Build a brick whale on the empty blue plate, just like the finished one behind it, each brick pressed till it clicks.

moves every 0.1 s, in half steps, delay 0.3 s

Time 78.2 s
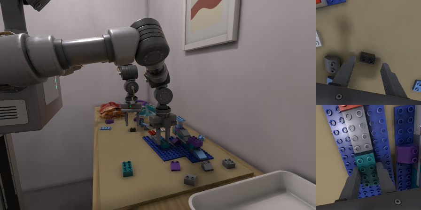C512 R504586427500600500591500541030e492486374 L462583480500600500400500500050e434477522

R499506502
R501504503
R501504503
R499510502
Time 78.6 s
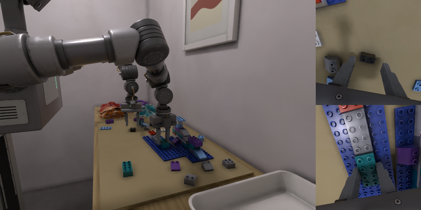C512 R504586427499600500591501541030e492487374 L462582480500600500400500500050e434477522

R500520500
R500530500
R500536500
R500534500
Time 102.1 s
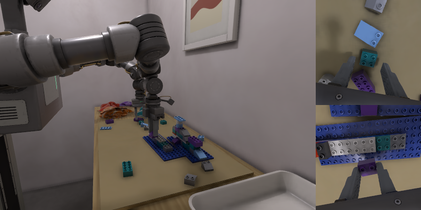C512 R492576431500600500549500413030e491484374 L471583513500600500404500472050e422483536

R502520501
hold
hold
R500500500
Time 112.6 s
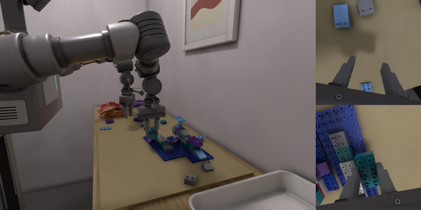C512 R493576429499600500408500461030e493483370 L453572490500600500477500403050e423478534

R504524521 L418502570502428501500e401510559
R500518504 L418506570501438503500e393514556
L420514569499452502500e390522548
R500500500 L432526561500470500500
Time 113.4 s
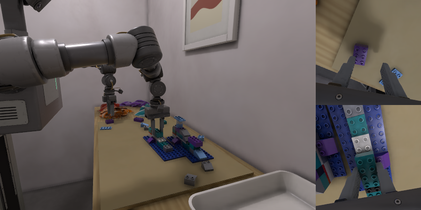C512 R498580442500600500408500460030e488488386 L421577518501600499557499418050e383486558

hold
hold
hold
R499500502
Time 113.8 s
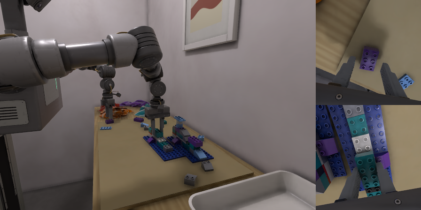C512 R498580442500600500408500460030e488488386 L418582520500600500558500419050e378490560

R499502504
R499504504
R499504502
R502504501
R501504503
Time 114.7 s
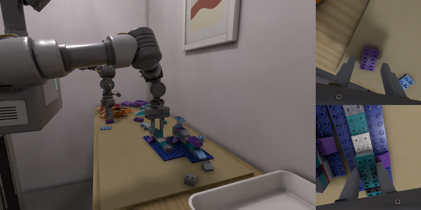C512 R498581443500600500408500460030e487489387 L418582520500600500558500419050e378490560

R498536499
hold
hold
R498518499 L504518500
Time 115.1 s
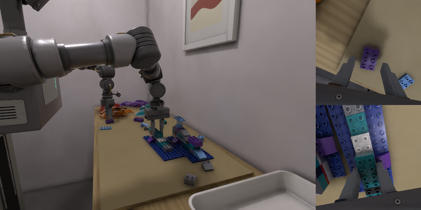C512 R498582443501600500408501460031e487489387 L418582520500600500558500419050e379490560

R498504499 L504534500
R500500500 L503536499
L500528500
L498516499
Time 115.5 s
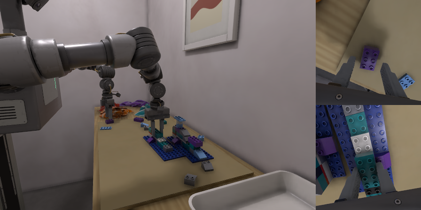C512 R498582443501600500408501460031e487489387 L418583520500600500558500419050e379491560

hold
hold
R499500497500500500519 L500500500500500500460
L500500500500500500460
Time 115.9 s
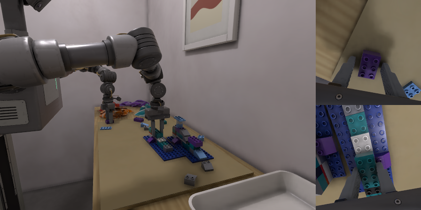C512 R498582443500600500408500460030e487489387 L418590520500600500558500419050e380495560

L500500500500500500460
R500500500 L501498498500500500464
hold
L500500500
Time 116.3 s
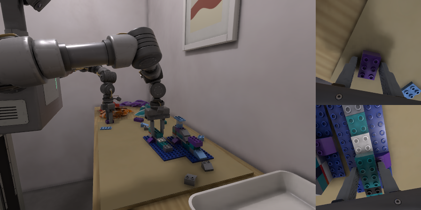C512 R497582443500600500408500460044e487489387 L418590520500600500558500419036e380495560

hold
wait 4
R501480498 L504480495
R505458493 L512462486
R523440470 L539454462500496500500e556460479
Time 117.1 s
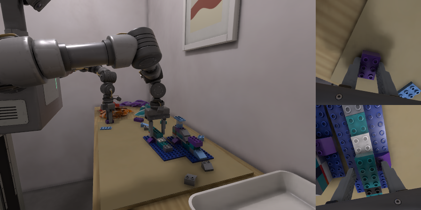C512 R497582443500600500408500460049e487489387 L418590520500600500558500419031e381495560

R540440445 L563460439499488502500e595456463
R557458424502504501500 L581468423501474503500
R566482412499508502500 L584478420500460500500
R570494407499510502500 L585482418500448500500
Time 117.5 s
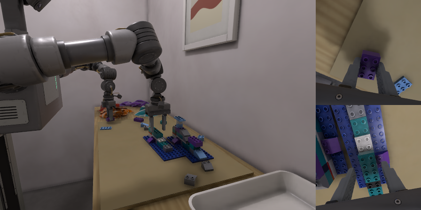C512 R499575441500600500408500460049e488484384 L421584517500600500559500419031e385490558

R569500409500510500500 L582484421498444499500
R567504409500512500500e514498434 L582484421498444499500e590482426
R567506409500512500500 L582484419501444498500
R567504409500510500500 L584484420501444498500
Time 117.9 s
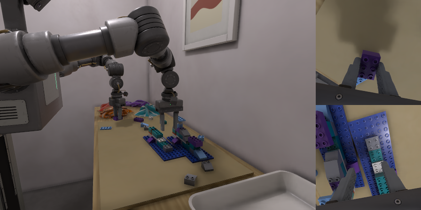C512 R512569424499600500407499464049e492480369 L438578501499600500578501437031e408484547

R570506407498510499500 L584486420500442500500
R568512411498510499500 L583486422498442499500
R564522416500508500500 L581486423500444500500
R552540430 L583484422500444500500e558498411
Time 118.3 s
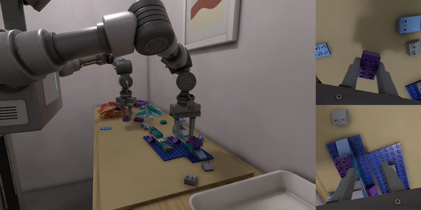C512 R526570406499600501404499472049e495480356 L456575485500600500596500472031e426481532

R537552450501502498500 L584484420500446500500e550484404
R519550473 L584486420501452498500e544480397
R506536490 L581490423501464498500e539494397
R501518498 L573498430499478497500e536512405
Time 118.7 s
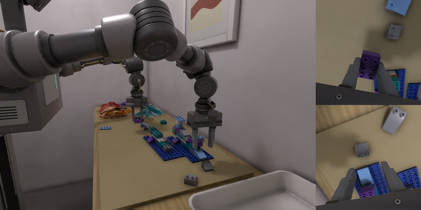C512 R539575389499600501403499477049e496485349 L473572469499600500599501512031e440481515

R500506500 L562510443499488497500e529520419
R499500502 L538522464
L518526483
L503518497
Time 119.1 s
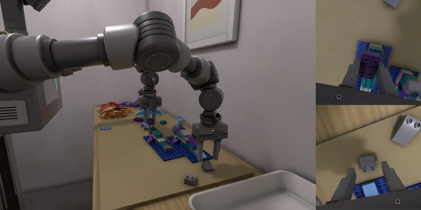C512 R542583385500600501403500477049e497490348 L490570453499600500592501539031e448480494

hold
hold
L500500500
hold
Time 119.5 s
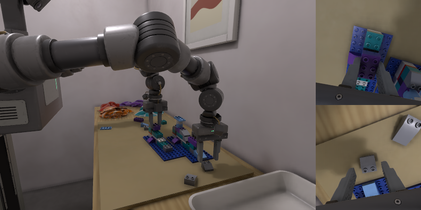C512 R542583385500600501403500477049e497490348 L495575448500600500591500541031e451484487

hold
L499502502502502501500
L499504502
L500506500
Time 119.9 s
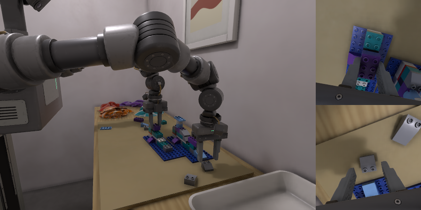C512 R542583385500600501403500477049e497490348 L495575448500600499591500541031e451484487

L499506497
hold
L499506497
L500514500
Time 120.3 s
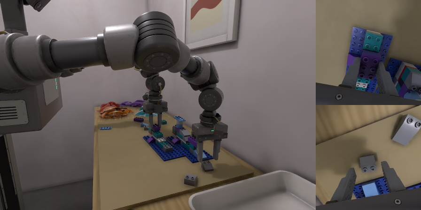C512 R542583385500600501403500477049e497490348 L495576449500600500592500540031e451484486

L500520500
L500528500
L500530500499500502500
L500528500
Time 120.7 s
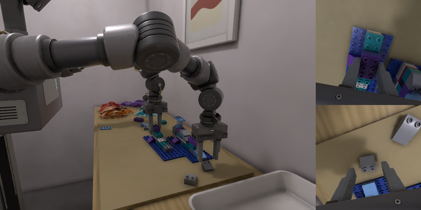C512 R542583385500600501403500477049e497490348 L495576448500600500592500540031e452485486

hold
hold
R504520501499502502500 L500514500
R506536502497504501500 L500504500
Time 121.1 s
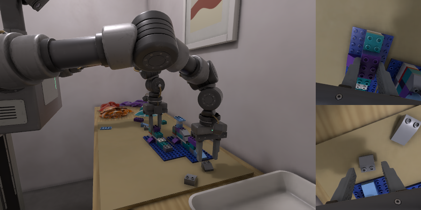C512 R541582385500600501403500477049e497490348 L495577448500600500592500540031e452486486

R504540501 L500500500
R502526501500502500500
R498514499
hold
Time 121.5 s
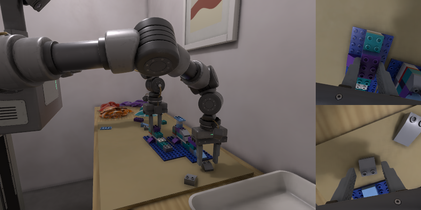C512 R542587385499600500402499479049e497493349 L495577448500600500592500540031e452486486

hold
R500500500500500500460 L500500500500500500519
R500500500500500500460
R500500500500500500460
R500500500500500500463
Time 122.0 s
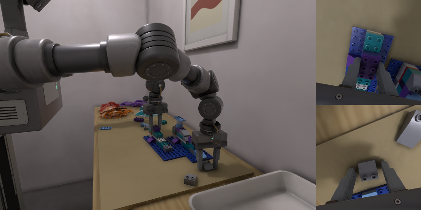C512 R542590385499600500402499479049e498495350 L495577448500600500592500540031e452486486

hold
L497500501
hold
hold
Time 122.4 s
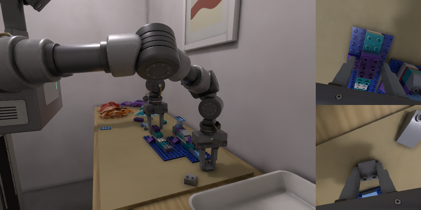C512 R542590385499600500402499479031e498495350 L495577448500600500592500540050e452486486

hold
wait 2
R499478502 L499480502
R497454503 L496462509
R488424513 L491458529500506500500
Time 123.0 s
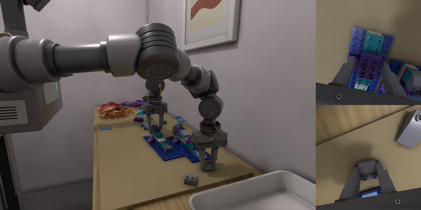C512 R542590385499600500402499479030e498495350 L495577448500600500592500540050e452486486

R474410526500498500500 L483468547500518500493
R456418551500492500500 L482482555500540500500e479468546
R439444570500488500500 L482494555500562500500
R430478582499486502500 L482502549499578502500
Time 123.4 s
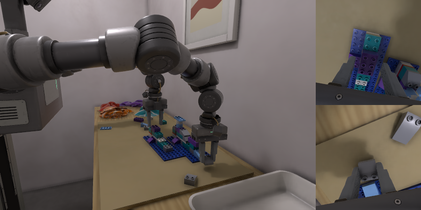C512 R541582386500600500402500479030e497490349 L494571451500600500592500539050e450482489

R425498588499486502500e494488547 L485504548499586502500
R424512588499486502500 L485506548500588500500
R424512588500484500500 L484508550501588498500
R424514588502486501500 L483510547500588500500
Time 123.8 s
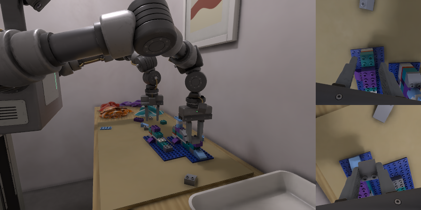C512 R530569399500600500404500472030e495481352 L491569461500600500600500500043e446476498

R426518587502490501500 L484510545500588500500
R436526578500494500500 L486512546500588500500
R448532565 L486514546500586500500e485500533
R468532543 L484516545500576500500e485518542
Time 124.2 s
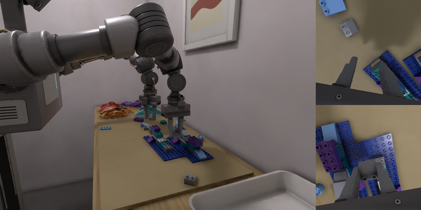C512 R514572417500600500407499463030e494482363 L487571471500600500581500441043e442473504

R485528522 L485520543500562500500e485522542
R495518507 L486528540500540500500e489530537
L488534536500522500500e490532535
L491536522e497534524
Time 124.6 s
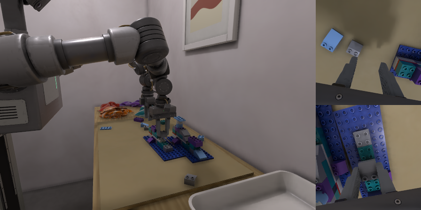C512 R503578430500600499408499460030e492486375 L484574481500600500534500406043e439473511

L496532511
L499518502
L500506500
hold
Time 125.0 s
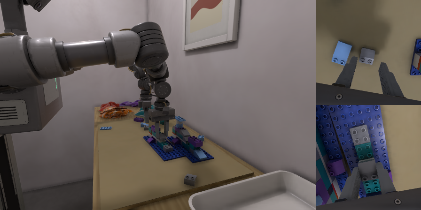C512 R503580431500600500408500460030e492488376 L481580488500600500515500401043e437479518

hold
hold
R499500502
R499502504
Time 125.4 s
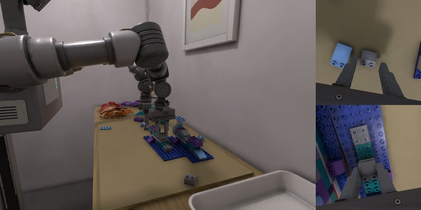C512 R503580431500600500408499460030e492488376 L481583488500600500516500401043e437481518

R499504504
R499506502
R501504503
R501502503
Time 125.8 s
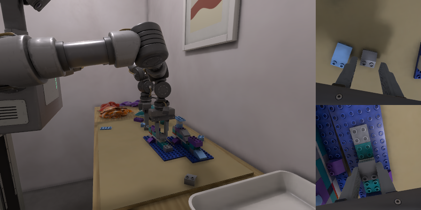C512 R502580431500600500408499460030e492488376 L481583488500600500516500401043e437481518

R500506500
R500514500
R501518498
R501522498
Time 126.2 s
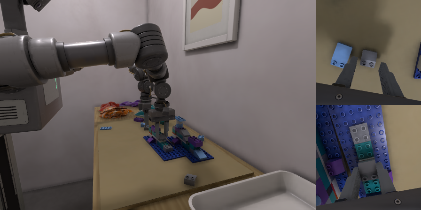C512 R503581432499600499408499460030e492489377 L481583488500600500516500401043e437481518

hold
hold
hold
R500510500 L504518501500502500500
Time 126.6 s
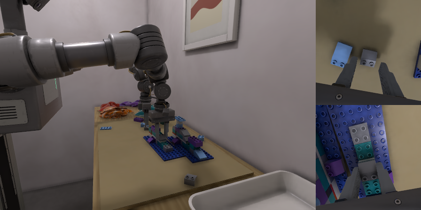C512 R503582432500600500408500460030e492490377 L481582488500600500516500401043e437481518

R500504500500500500500 L504534501
R500500500 L502538501
L502528501
L498516499
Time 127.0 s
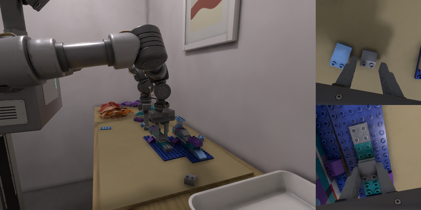C512 R503582432500600500408500460030e492490377 L481585488500600500515500401043e438482518

hold
hold
R500500500500500500519 L500500500500500500460
L500500500500500500460
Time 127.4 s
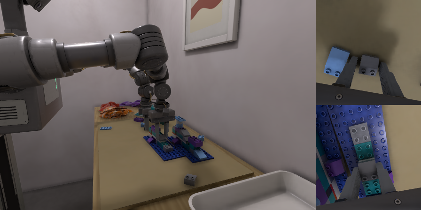C512 R503582432500600500408500460030e492490376 L481590488500600500515500401043e439486518

L500500500500500500460
L501498498500500500466
hold
L500500500
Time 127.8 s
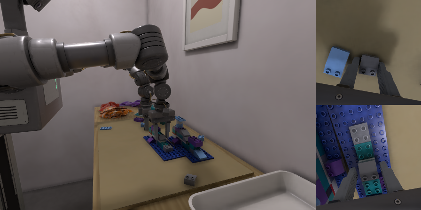C512 R503582432500600500408500460049e492489376 L481590488500600500515500401031e439486518

hold
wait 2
R499482497e499480493 L501478498
R501464492 L503458493
R509440473 L505448483500494500500
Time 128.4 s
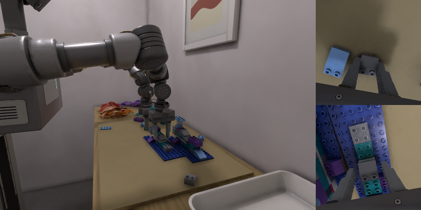C512 R503582432500600500408500460049e492490376 L481590488500600500515500401031e439486518

R514428454 L505452472502482501500
R522424435e504444432 L509462467502458501500
R524432430e495432433 L509472467500436500500
R523440432e491436438 L510480470500418500500
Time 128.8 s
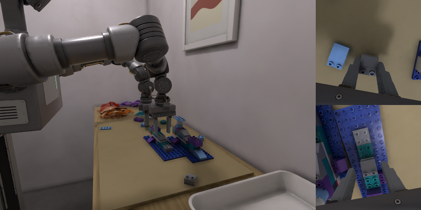C512 R504573429500600500408500460049e492484374 L482582486500600500518500402031e438482517

R518450445 L509482471500412500500
R511466461 L508484471500412500500
R508478475500500500500 L509486467500412500500
R505490487 L511486468500410500500e513506479
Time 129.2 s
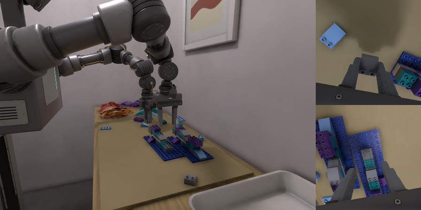C512 R508560415500600500408500460049e491471360 L484576480500600500561500421031e440481514

L509488467500410500500e514496471
L510488465500410500500e512490470
L510490465500412500500e511496472
L510490465500426500500e509490471
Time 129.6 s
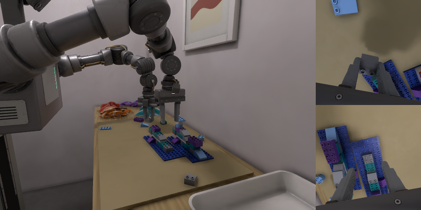C512 R510556410500600500408500460049e491468355 L486573473500600500596500472031e442483511

L510494465500442500500e511490468
L514498460500464500500
L513506458500482500500
L511516468500494500500
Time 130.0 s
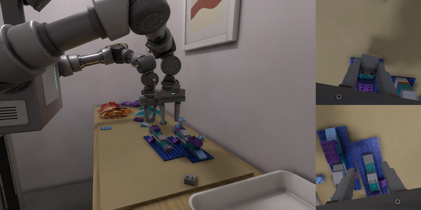C512 R510556411500600500408500460049e491468355 L488571466500600500596500528031e445481505

L506522481
L503518493
L501506498498500499500
hold
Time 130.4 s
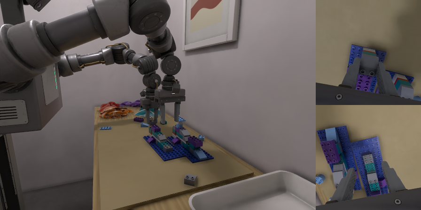C512 R510556410500600500408500460049e491468355 L491573459499600500592500540031e448482497

hold
hold
L501502498
L501506496
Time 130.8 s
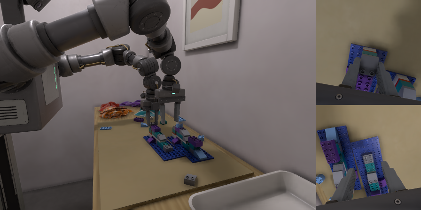C512 R510556411500600500408500460049e491468355 L491575458500600500592500540031e448484497

L500506496
L499506497
L500504500
L503504499
L502508501
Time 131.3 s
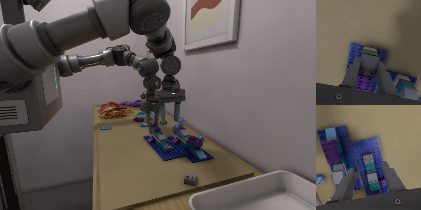C512 R510556411500600500408500460049e491468355 L491576457500600500592500540031e449484496

L500512500
L497518501
L497522501
L499518502
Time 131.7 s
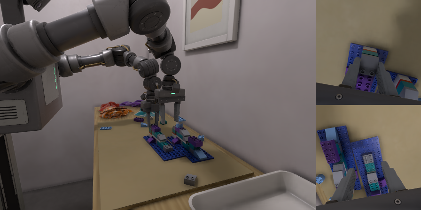C512 R510556411500600500408500460049e491468355 L492576457500600500592500540031e449485496

hold
hold
hold
L497510501
